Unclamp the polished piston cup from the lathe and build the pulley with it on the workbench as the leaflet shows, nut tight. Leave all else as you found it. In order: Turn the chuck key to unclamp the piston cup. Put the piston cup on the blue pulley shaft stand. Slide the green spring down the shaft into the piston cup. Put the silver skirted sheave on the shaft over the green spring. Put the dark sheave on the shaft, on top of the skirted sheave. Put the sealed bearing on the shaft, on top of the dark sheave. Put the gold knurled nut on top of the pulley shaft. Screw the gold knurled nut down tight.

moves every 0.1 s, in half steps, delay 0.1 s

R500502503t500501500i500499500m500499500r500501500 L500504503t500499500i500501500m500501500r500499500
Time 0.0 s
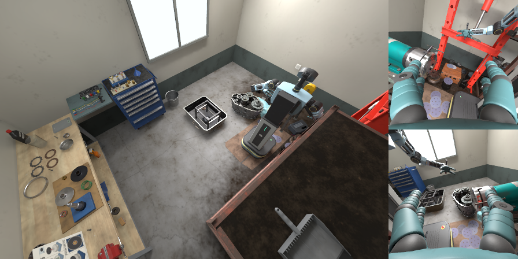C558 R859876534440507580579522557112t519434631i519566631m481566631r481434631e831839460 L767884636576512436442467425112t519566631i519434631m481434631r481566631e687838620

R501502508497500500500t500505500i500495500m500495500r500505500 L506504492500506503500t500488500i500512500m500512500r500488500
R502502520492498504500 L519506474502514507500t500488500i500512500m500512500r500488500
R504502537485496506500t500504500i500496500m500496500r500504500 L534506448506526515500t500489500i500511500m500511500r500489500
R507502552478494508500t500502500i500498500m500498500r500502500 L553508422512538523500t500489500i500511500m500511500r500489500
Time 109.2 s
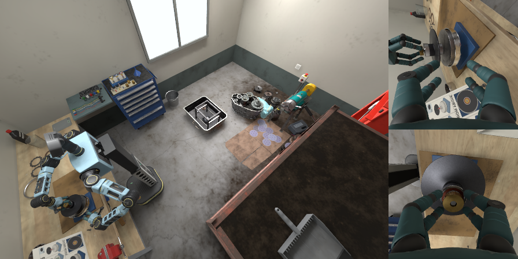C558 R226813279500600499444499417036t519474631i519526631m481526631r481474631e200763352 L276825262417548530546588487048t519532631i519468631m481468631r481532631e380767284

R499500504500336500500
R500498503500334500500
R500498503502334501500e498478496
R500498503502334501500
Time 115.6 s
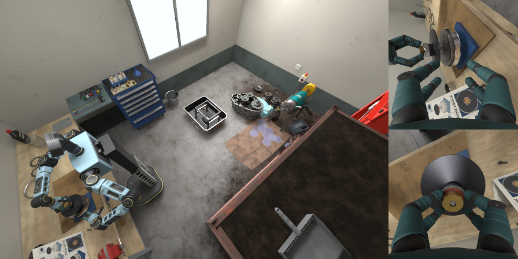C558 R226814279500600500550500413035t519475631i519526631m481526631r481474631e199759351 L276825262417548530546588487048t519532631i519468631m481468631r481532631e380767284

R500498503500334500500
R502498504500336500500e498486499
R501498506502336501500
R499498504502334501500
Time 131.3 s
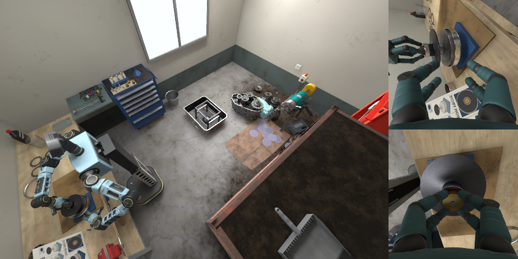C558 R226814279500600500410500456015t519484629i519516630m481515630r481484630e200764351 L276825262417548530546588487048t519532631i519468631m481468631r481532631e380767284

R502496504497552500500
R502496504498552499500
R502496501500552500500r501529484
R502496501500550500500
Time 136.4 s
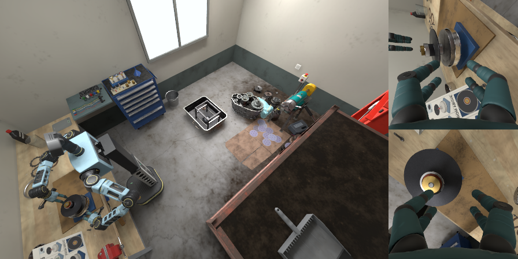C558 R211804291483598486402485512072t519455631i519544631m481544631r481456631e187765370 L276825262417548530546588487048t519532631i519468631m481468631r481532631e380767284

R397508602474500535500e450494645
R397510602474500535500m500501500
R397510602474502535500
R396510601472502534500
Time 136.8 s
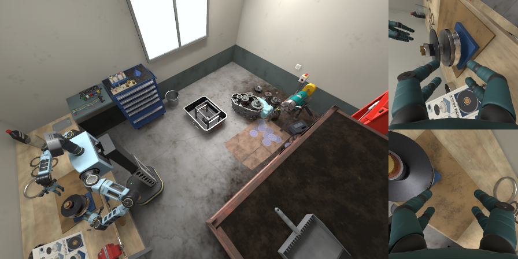C558 R195806306465589472406468516075t519454631i519546631m481545631r481454631e180765394 L276825262417548530546588487048t519532631i519468631m481468631r481532631e380767284

R397508599471500536500
R399508596474500535500
R409508591475500534500
R420506580479500529500
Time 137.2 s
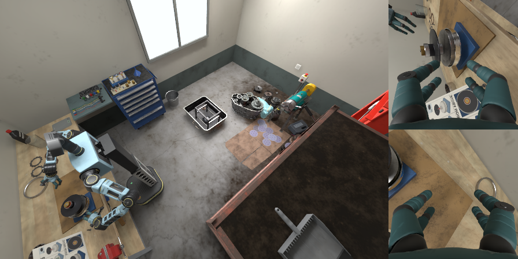C558 R178807321449576459414454522075t519454631i519546631m481546631r481454631e183763419 L276825262417548530546588487048t519532631i519468631m481468631r481532631e380767283

R438506561482500522500
R456504544487500516500
R473502527
hold
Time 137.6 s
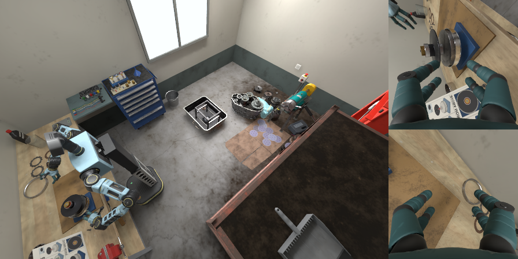C558 R168808330441566453420447527075t519454631i519546631m481546631r481454631e187760431 L276825262417548530546588487048t519532631i519468631m481468631r481532631e380767283

hold
R500498503499500502500
hold
hold
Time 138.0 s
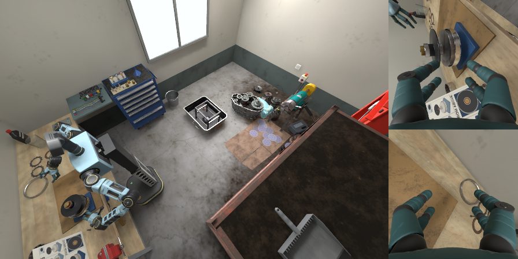C558 R167808331440564452420446527075t519454631i519546631m481546631r481454631e188760432 L276825262417548530546588487048t519532631i519468631m481468631r481532631e380767283

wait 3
R502500501
R501500498
hold
hold
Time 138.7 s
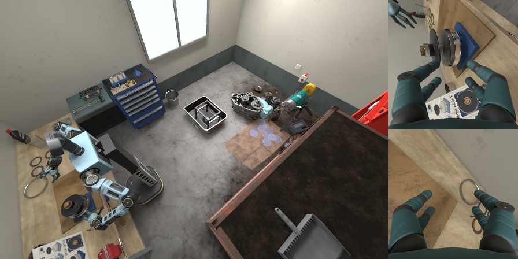C558 R167808331440564452420446527075t519454631i519546631m481546631r481454631e188760432 L276825262417548530546588487048t519532631i519468631m481468631r481532631e380767283

hold
hold
hold
hold
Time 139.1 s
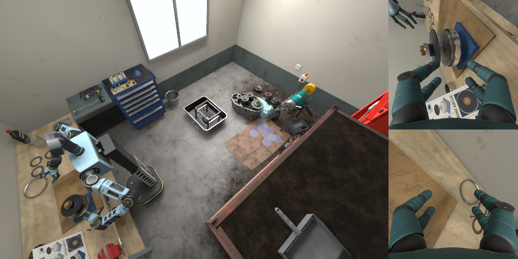C558 R167808331440564452420446527075t519454631i519546631m481546631r481454631e187760432 L276825262417548530546588487048t519532631i519468631m481468631r481532631e380767283

hold
hold
hold
hold
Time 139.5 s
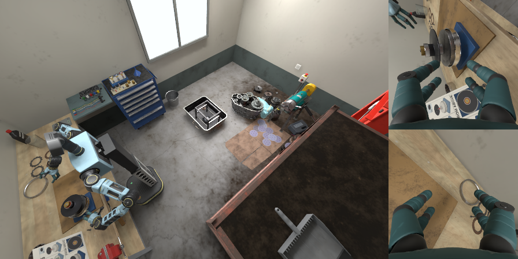C558 R167808331440564452420446527075t519454631i519546631m481546631r481454631e187760432 L276825262417548530546588487048t519532631i519468631m481468631r481532631e380767283

done
